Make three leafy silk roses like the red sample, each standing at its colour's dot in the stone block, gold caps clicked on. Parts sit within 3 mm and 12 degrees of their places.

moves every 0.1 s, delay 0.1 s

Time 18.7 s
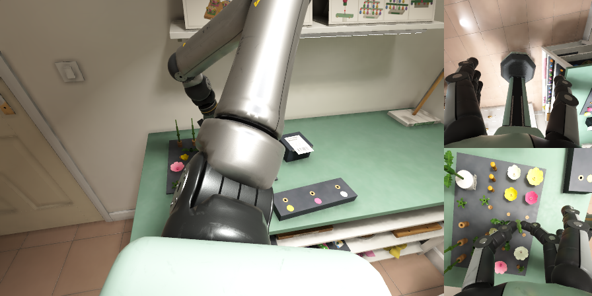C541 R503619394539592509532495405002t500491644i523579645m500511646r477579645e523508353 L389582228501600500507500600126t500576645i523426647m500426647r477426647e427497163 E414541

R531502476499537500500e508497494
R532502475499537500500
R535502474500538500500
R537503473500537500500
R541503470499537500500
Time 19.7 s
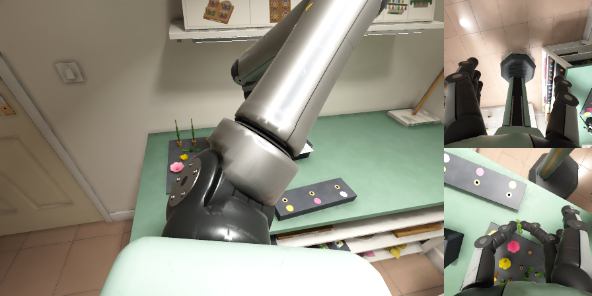C541 R535622368522591466423495437002t500491644i523579645m500511646r477579645e544508340 L388582228501600500507500600126t500576645i523426647m500426647r477426647e426497163 E414541

R508501493500504500500e498495497
R509501494500505500500e471476501
R510499493500505500500e446464504
R509498491500504500500e451471503
R508499492501504500500e472485501
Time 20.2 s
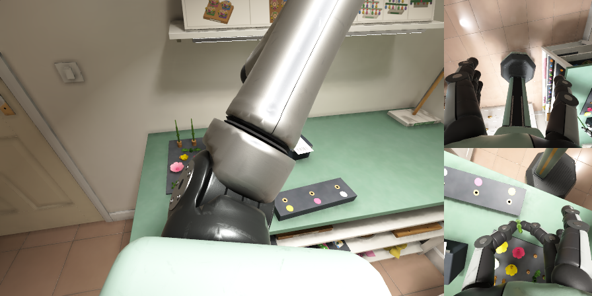C541 R539623365519591464418495443002t500491644i523579645m500511646r477579645e534499339 L388582228501600500507500600126t500576645i523426647m500426647r477426647e426497163 E414541

R511501490501504501500e484492500
R514502486500503501500e488494500
R512502487500502500500e490496501
R506501492e492498502
Re494499502
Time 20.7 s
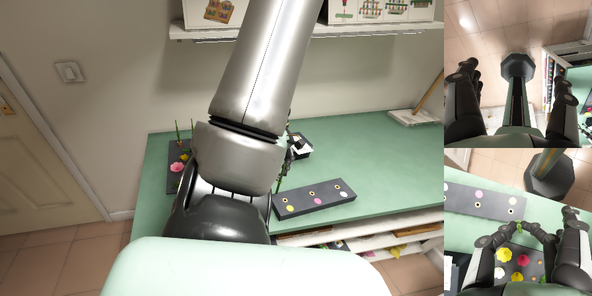C541 R545624359517591462414495449002t500491644i523579645m500511646r477579645e523494340 L388582228501600500507500600126t500576645i523426647m500426647r477426647e426497163 E414541

hold
hold
hold
hold
hold
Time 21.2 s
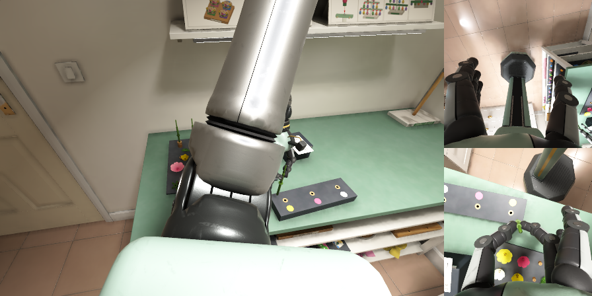C541 R545625358517591462414495449002t500491644i523579645m500511646r477579645e522494340 L388582228501600500507500600126t500576645i523426647m500426647r477426647e426497163 E414541

hold
hold
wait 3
R509503496
R516506494500500501500e498505506
R518507494e492506510
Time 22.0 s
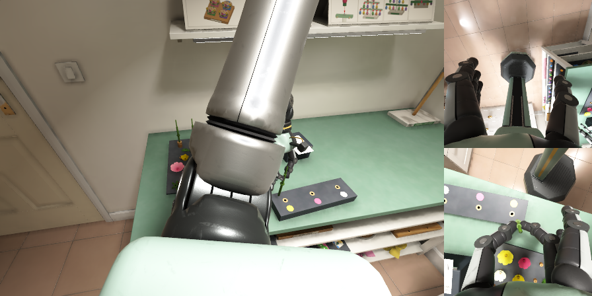C541 R548626357517591462414495449002t500491644i523579645m500511646r477579645e523494340 L388582228501600500507500600126t500576645i523426647m500426647r477426647e427497163 E414541

R516506494e489506511
R511504496500500500500e491505509
R506502497e493503506
hold
hold
